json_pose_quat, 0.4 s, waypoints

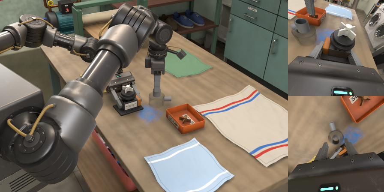R 652 -52 87, 0 0 -100, -74 -67 0, 53. L 568 8 24, -28 -87 -41, -95 30 0, 72. Camera -175 -752 736, 62 57 -54, 68 -73 1
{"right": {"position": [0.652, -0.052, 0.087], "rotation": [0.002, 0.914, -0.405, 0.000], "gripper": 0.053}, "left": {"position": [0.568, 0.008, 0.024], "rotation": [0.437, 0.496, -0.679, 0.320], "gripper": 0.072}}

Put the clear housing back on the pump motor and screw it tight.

{"right": {"position": [0.653, -0.053, 0.057], "rotation": [0.001, 0.914, -0.405, 0.000]}, "left": {"position": [0.567, 0.006, 0.021], "rotation": [0.434, 0.497, -0.681, 0.316], "gripper": 0.062}}
